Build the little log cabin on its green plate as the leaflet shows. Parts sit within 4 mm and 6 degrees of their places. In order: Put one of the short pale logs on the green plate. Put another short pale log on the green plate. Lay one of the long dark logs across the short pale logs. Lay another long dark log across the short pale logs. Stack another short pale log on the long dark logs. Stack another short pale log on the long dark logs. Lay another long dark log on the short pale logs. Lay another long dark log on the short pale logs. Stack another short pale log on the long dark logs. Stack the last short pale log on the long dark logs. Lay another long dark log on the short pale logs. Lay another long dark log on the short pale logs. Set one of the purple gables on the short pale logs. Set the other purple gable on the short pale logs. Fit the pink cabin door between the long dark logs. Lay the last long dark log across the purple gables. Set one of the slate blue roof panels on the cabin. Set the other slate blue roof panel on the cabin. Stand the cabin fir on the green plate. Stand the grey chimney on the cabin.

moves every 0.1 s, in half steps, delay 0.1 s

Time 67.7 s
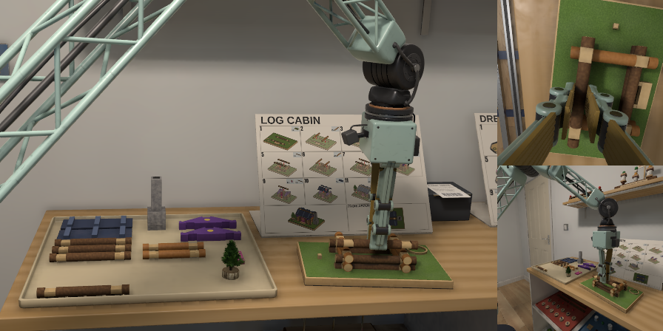C515 R566610551500600500498500600017e491463486

R500510500
R500518500501502501500
R501520501
R500516500
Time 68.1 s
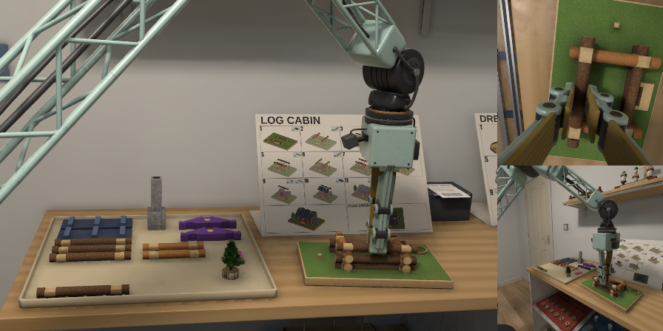C515 R566613551499600501498499600017e492464486

hold
hold
hold
hold
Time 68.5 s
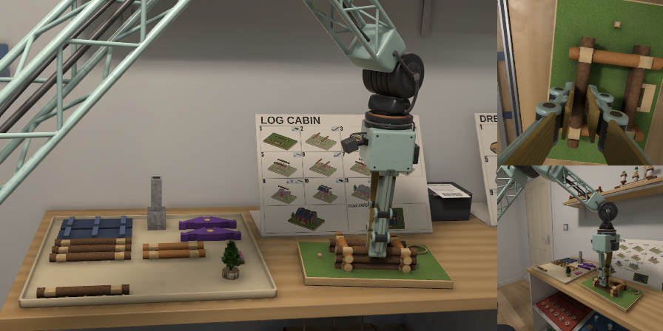C515 R566614551499600501498499600017e492464486

hold
R500500500500500500510
R500500500500500500509
hold
hold
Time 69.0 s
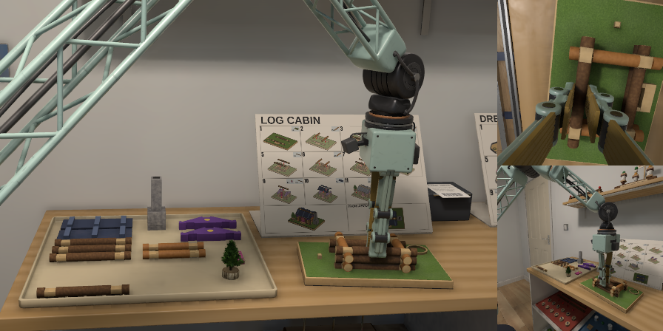C515 R566614551499600501498499600027e492464486

hold
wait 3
R501482501
R494462500
R465448500
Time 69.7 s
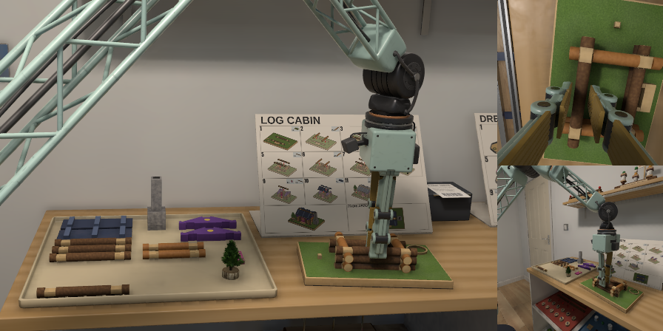C515 R567612552499600501498499600026e491463485

R431452502
R402464504499498499500
R390478503
R384490503499496501500
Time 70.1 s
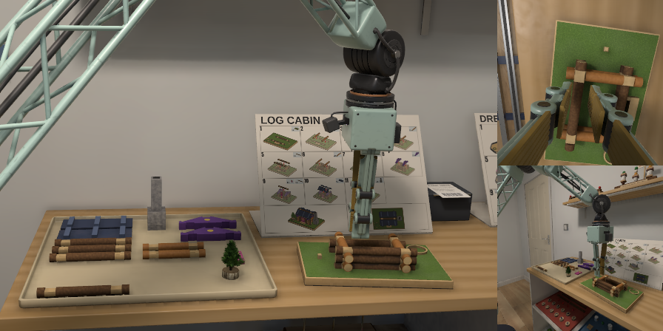C515 R551603552501600501498499600026e478452483

R383494502
R383496502499496504500
R381496503499494504500
R383498505
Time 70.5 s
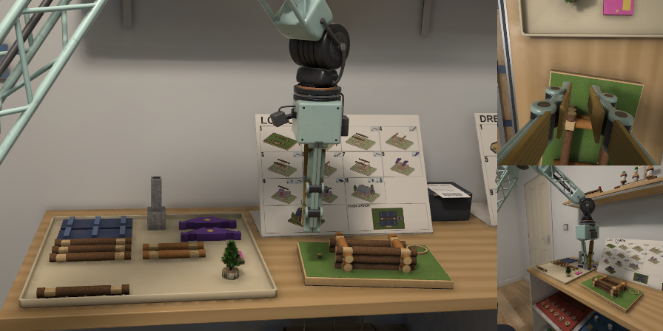C515 R527602552501600501495499600026e464443481

R381498503499496504500
R384500503499496504500
R383500502499496504500
R383502505499496504500
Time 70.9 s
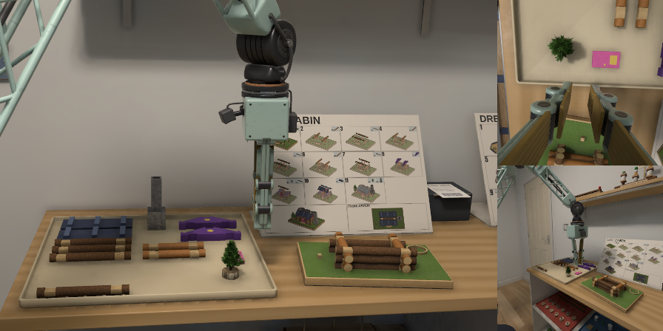C515 R503602553501600501492499600026e450437480

R381502503499496504500
R384504503499496504500
R383504502499496504500
R383506505499496504500
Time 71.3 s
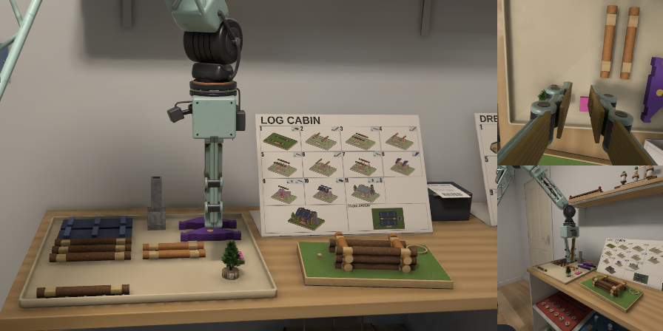C515 R478602554502600501489500599026e437433479

R381506503499496504500
R383508502499496504500
R383510505500496506500
R383512505500496506500
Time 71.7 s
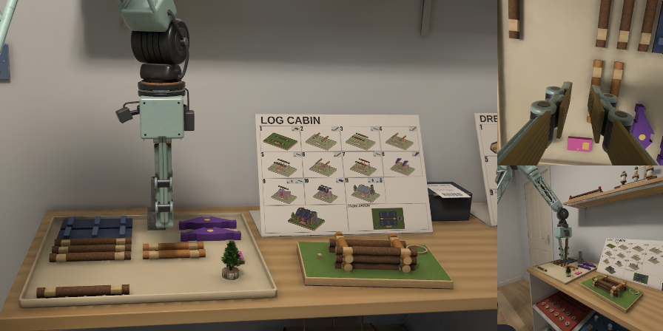C515 R454604554502600500486500599026e425431480

R384516503499496504500
R386524505499496504500
R394532504
R426536501
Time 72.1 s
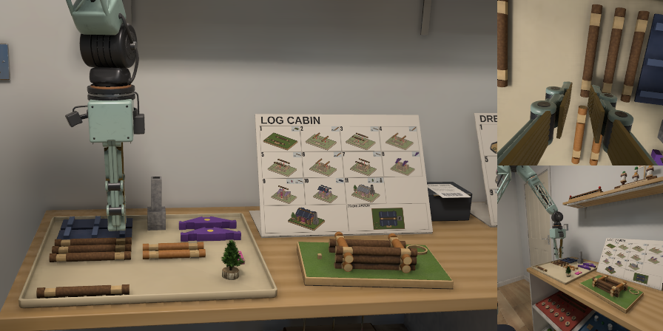C515 R430607555502600500484501599026e414431483

R460534502
R485526502
R493518502
R497508500
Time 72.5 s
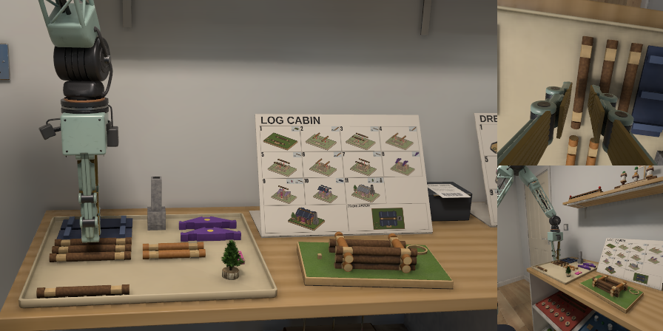C515 R422614555501600499484501599026e412433487

hold
hold
hold
R500520500
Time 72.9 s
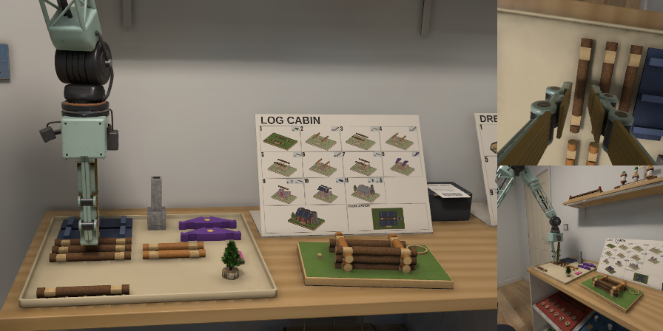C515 R422614555500600500484500599026e413433487

R500540500
R499552501
R500542500501498501500
R500524500
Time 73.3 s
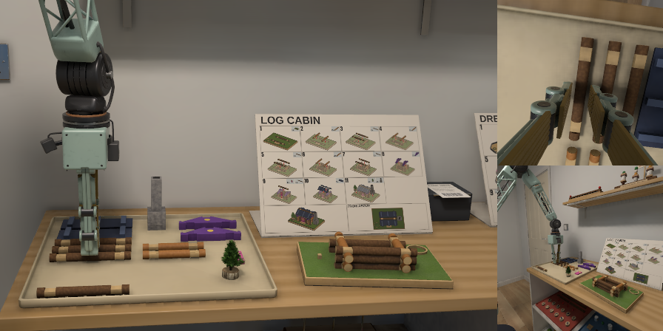C515 R422622555500600499484501599026e414438494

hold
R500500500
R500500500500500500484
hold
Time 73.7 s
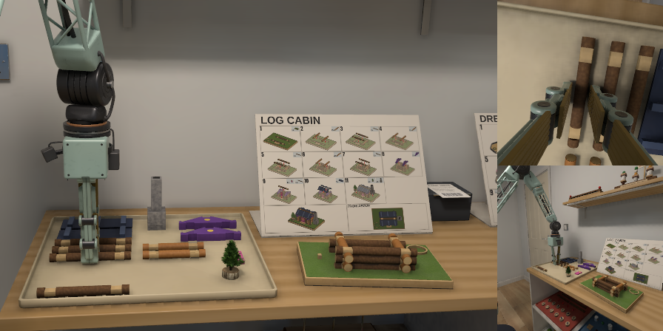C515 R422624555499600500483500599026e414438495

hold
hold
hold
hold
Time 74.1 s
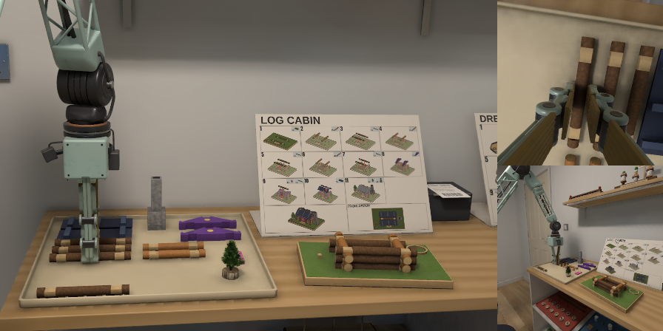C515 R422624555499600500483500599017e414438495

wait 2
R500482500
R506462503
R533446505
R566448508500502500500
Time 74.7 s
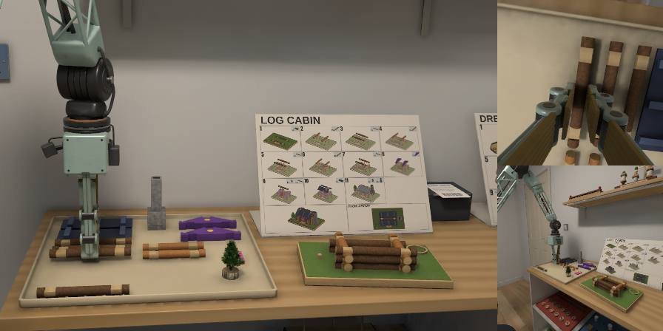C515 R423619555500600500483499598017e415435490

R595458510
R608476514499504499500
R616488515
R617492514498504496500
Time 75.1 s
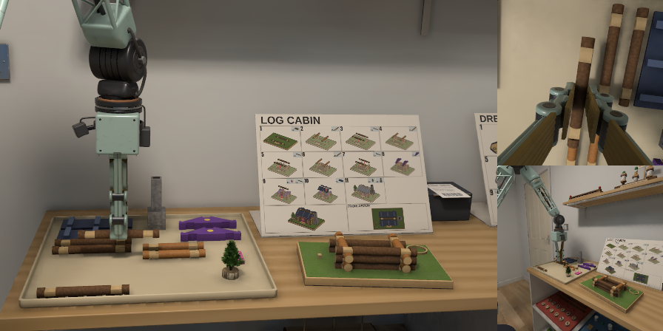C515 R442611558498600500485500599017e426435487

R618492512501504496500
R617494514501504496500
R617494514501504496500
R616498515501504496500
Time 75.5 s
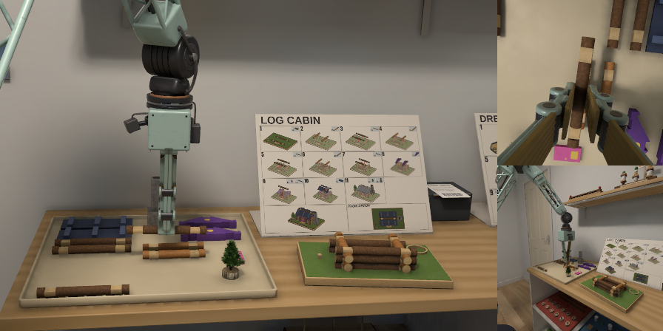C515 R466609561497600500487500599017e438438488

R617498514498506496500
R617498514
R617498514501504496500
R616498515501504496500
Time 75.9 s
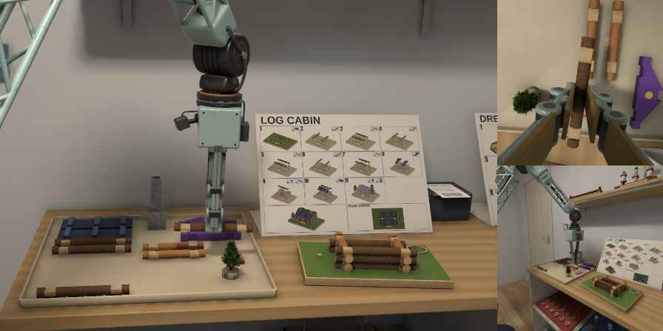C515 R490609563497600499490501599017e451443490

R618498515501504496500
R618500515501504496500
R617500514501504496500
R616500515501506496500
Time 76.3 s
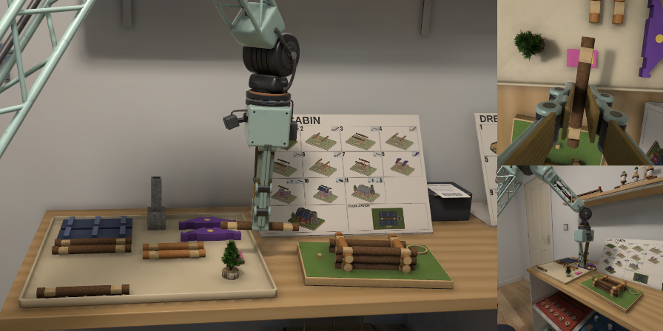C515 R514608566497600500493500600017e464450492

R617500516
R618500515501504496500
R617500514501504496500
R617502514501504496500
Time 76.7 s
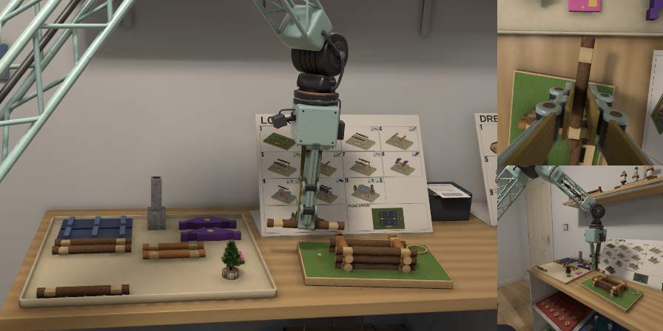C515 R538607569497600499496501600017e477459495

R617502514501504496500
R611506514
R583514510
R550520507
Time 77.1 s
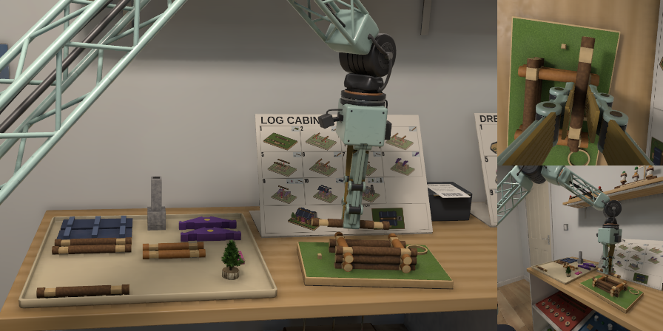C515 R561607572497600499498501600017e490471497

R523516504
R513510504
hold
hold
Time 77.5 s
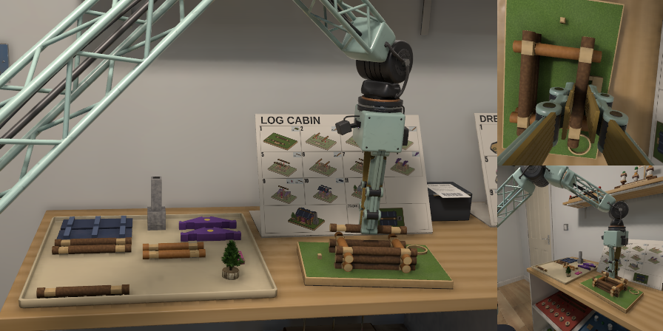C515 R566610572499600500498500600017e492473498

hold
R500508500
R500516500503500500500
R500520500
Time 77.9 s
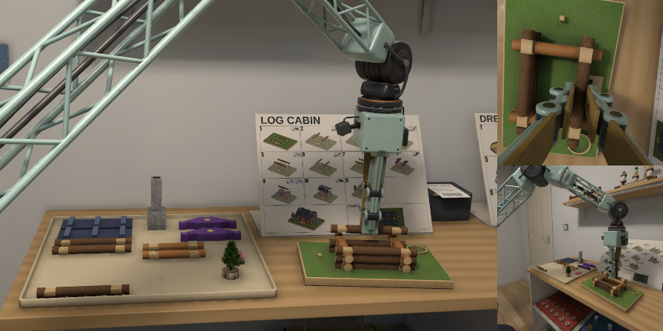C515 R566611572499600500498500600017e492473498

R499516499
R499510501
R500504500
hold
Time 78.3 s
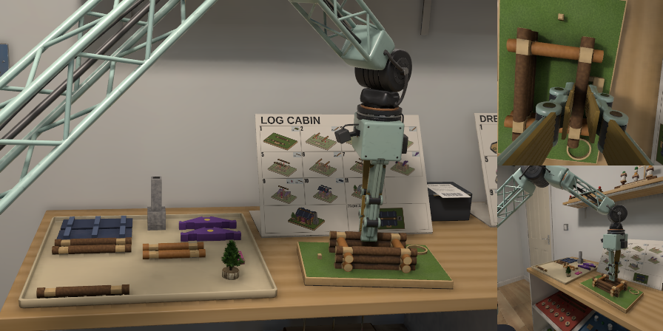C515 R566614573499600501498499600017e492474498

hold
R500500500500500500510
R500500500500500500509
hold
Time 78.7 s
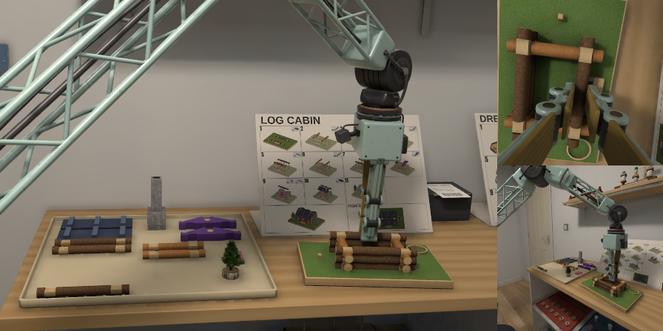C515 R566614572499600501498499600027e492474498

hold
hold
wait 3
R500484500
R494466500
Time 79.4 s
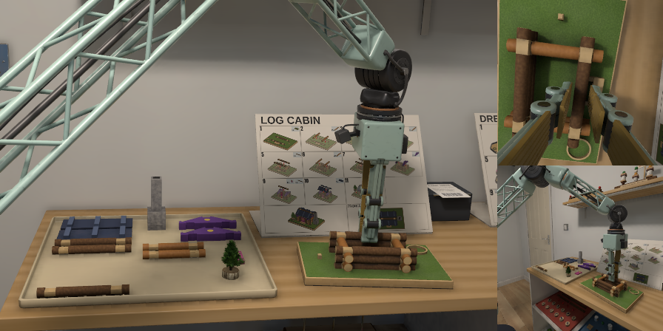C515 R566613572499600501498499600026e492473498

R467456497
R436460494
R409474491500498500500
R396486490499496501500
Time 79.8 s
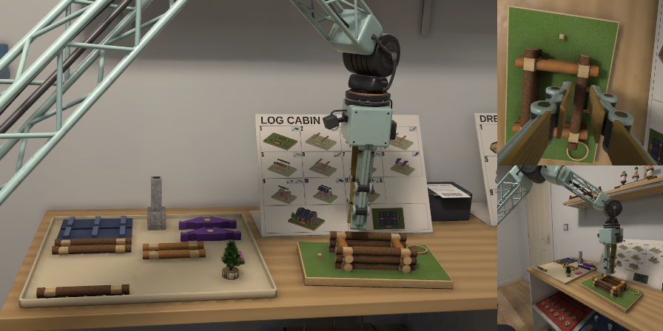C515 R554606571500600502498498600026e484464495

R390498490497494500500
R389500489497494500500
R387500488497494503500
R389500489499494504500
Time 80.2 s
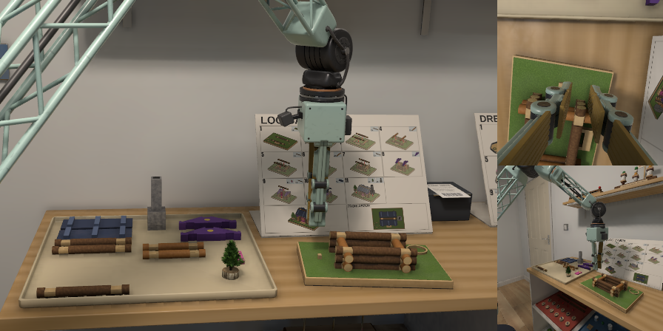C515 R531605569501600501493499600026e470453492

R390502490499496504500
R389502489499496504500
R389502489497494503500
R389502489497494503500
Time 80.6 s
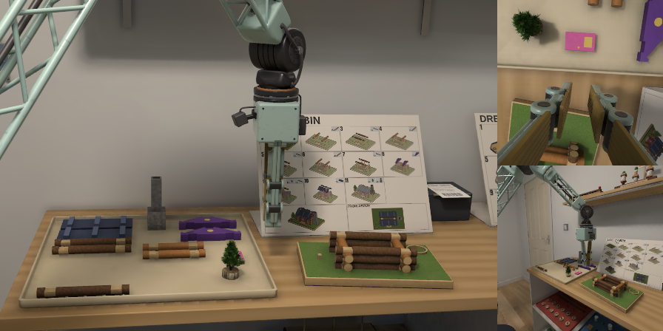C515 R508606567501600501490499599026e457446490

R388504490499494504500
R389506489499494504500
R390506490499494504500
R390508490
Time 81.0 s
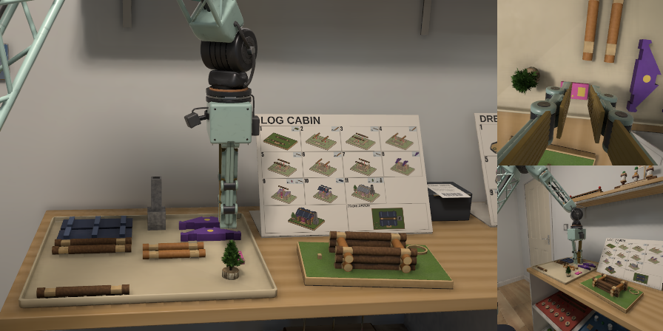C515 R485607565501600501486499599026e444440489

R393514490497496503500
R400522491
R430528494499498504500
R463528496
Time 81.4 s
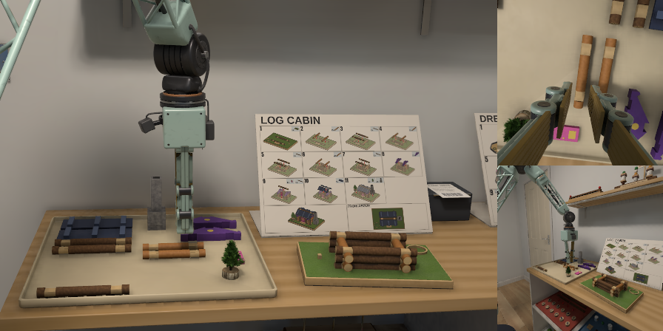C515 R466611563502600500483500599026e435438489

R487524499
R494514500
R499504501
R499502501
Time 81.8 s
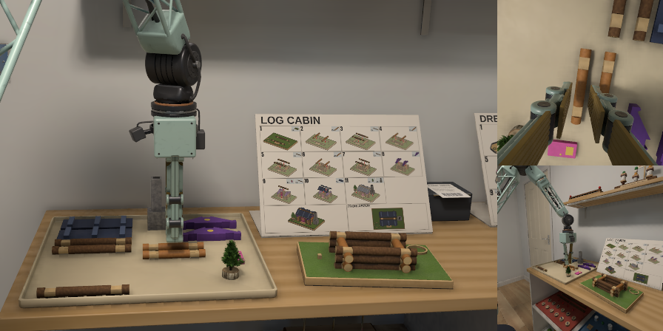C515 R464614562500600500483500599026e435439491

hold
hold
R500520500
R500540500
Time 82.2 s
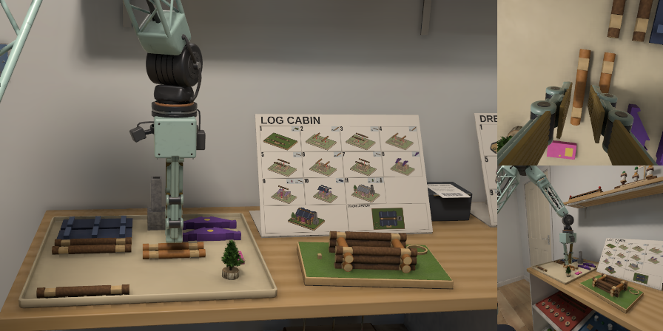C515 R464615562500600500483500599026e436440492

R500552500
R500542500
R500526500
hold
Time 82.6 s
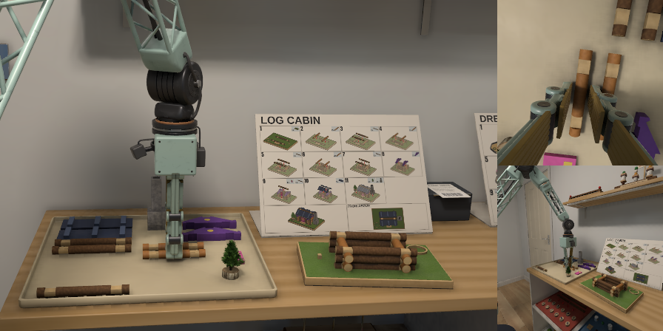C515 R464624563500600500483500599026e438444498

hold
R500498500500500500484
hold
hold
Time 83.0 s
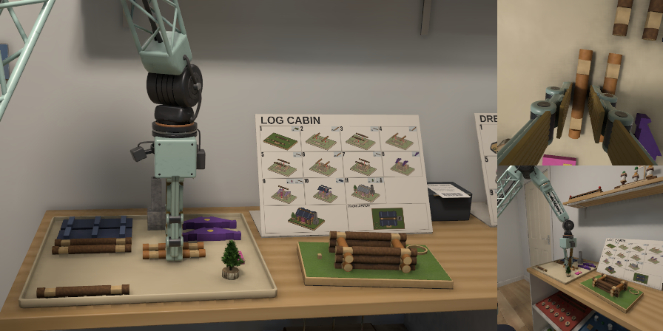C515 R464624563500600500483500599019e438444498

hold
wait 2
R500482500
R503460500500498500500
R520434499500494500500
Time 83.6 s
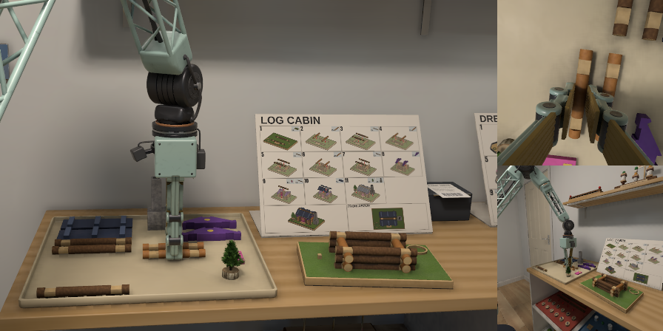C515 R464622563500600500483500599017e437442495

R544424499500490500500
R572430500499480501500
R594448501499470501500
R605466500497462500500
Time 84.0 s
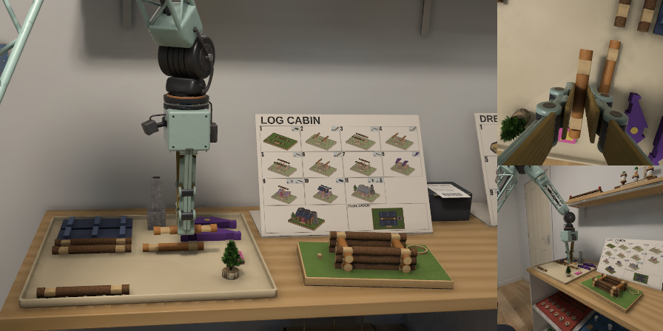C515 R474607563499600501472499596017e441438487

R605474500500460497500
R605482500501460496500
R603484499500462497500
R605488500500462497500
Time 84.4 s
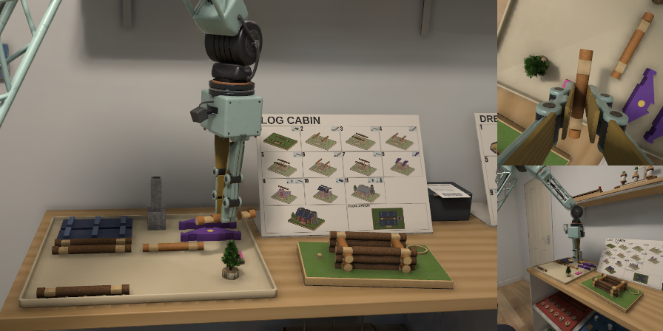C515 R496602562498600500446499584017e452441486

R605492500500460497500
R606494499501460496500
R608496500501460496500
R605496500501460496500
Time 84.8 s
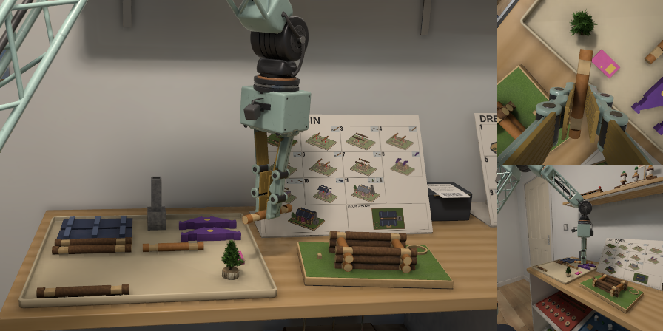C515 R517600562498600500425498566017e463446487

R606498501500460494500
R605500500500462494500
R605500500500462497500
R606504499500460497500
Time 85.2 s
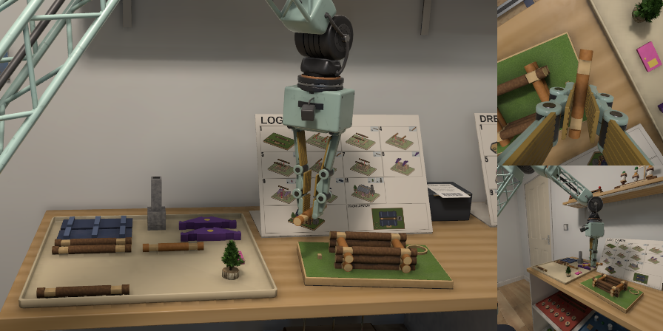C515 R539599562499600499409499542017e475453488

R608506500503460497500
R605510500501460496500
R605510500501462496500
R608520503501468496500
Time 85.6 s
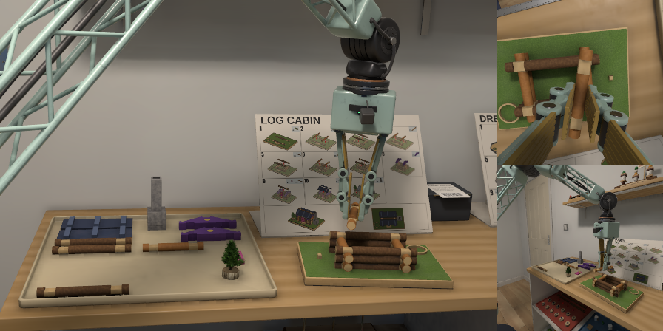C515 R561600562498600499401498514017e488463490

R605526500501474496500
R575534500503484497500
R540534501501494496500
R516526501
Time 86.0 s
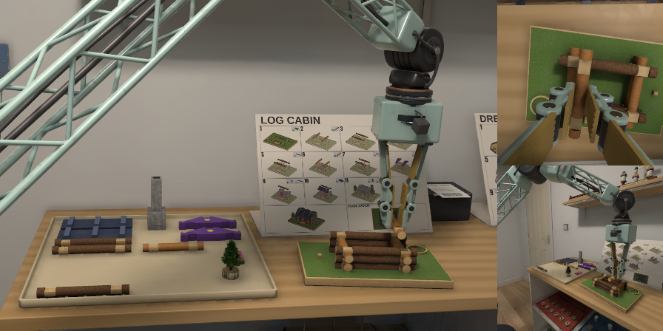C515 R579605562498600499400498497017e499474492

R506516503
hold
hold
hold
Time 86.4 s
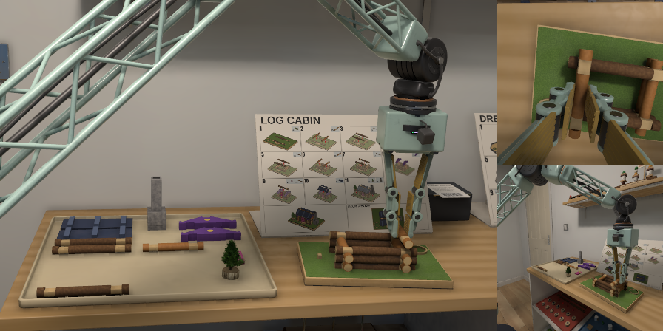C515 R581608562500600499400500498017e499475492

R500510500
R501518499500498500500
R501522499
R500516500
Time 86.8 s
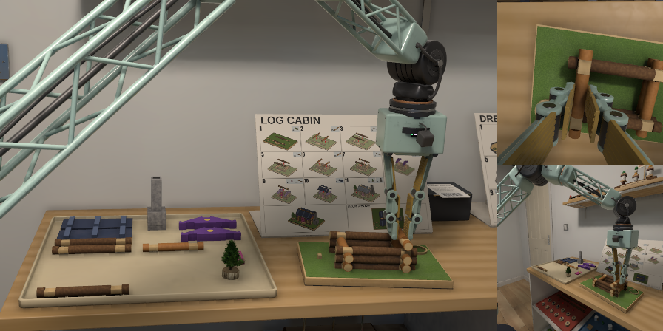C515 R581610562500600499400500497017e500476493

R500510500
hold
hold
hold
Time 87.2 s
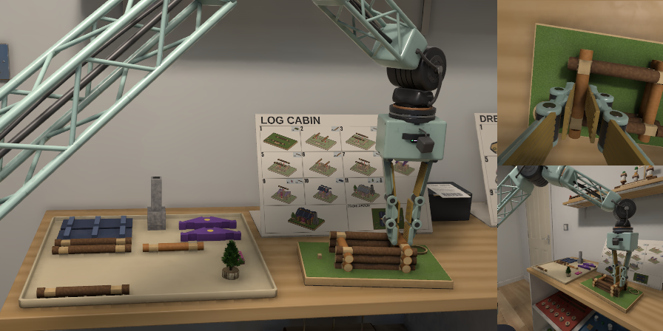C515 R581612562500600500400500497017e500476493

R500500500497500500510
R500500500499500499509
R499502501500500500500
hold
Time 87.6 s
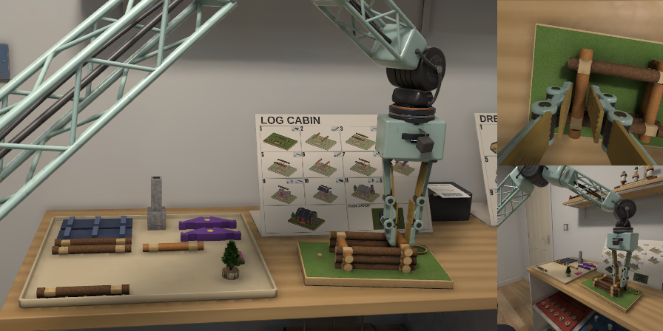C515 R581612562501600499400500497026e500476493

R500500500
hold
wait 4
R500482500
R494464500
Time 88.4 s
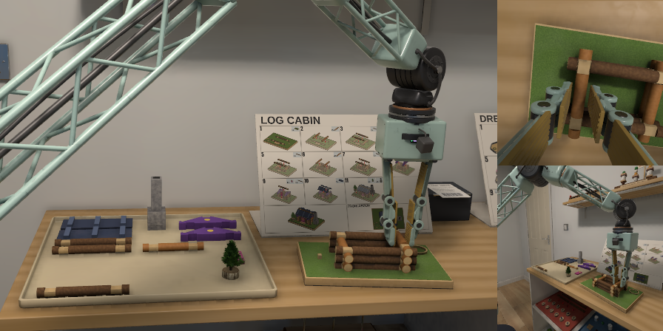C515 R581612562500600499400500497026e500476493

R463456502500506500500
R430466507500512500500
R403480509500520500500
R396490508499530501500
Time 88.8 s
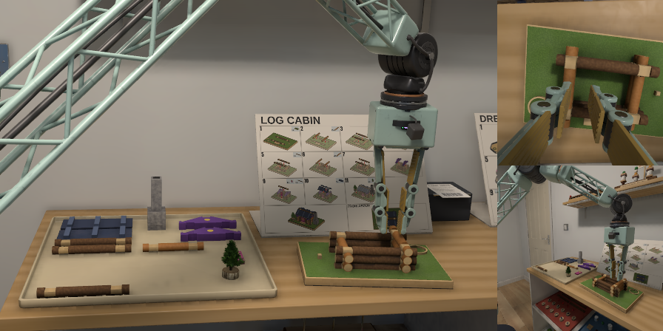C515 R571604563501600500400501503026e490466491

R394500510499536501500
R397500510499540501500
R398500508500540503500
R398502508499540504500
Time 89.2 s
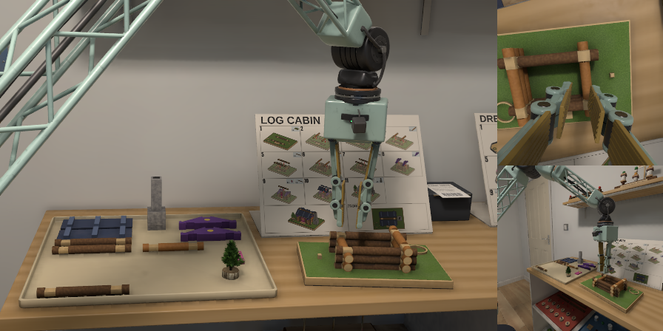C515 R549604565502600499404502529026e477457491

R401502508499540504500
R400502510500538503500
R401502508500538503500
R400502510500540503500
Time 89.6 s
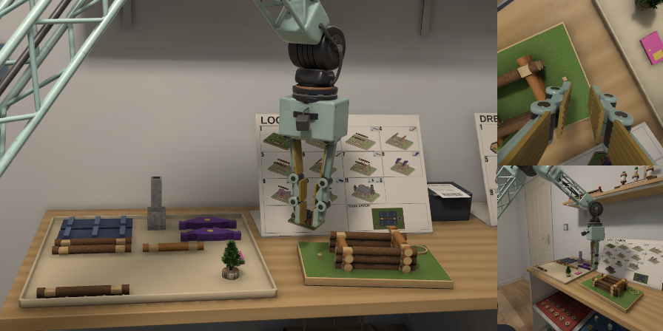C515 R528604566502600500416502555026e466451491

R400502510499540504500
R400502510502538504500
R401504508502538504500
R400504507500540503500
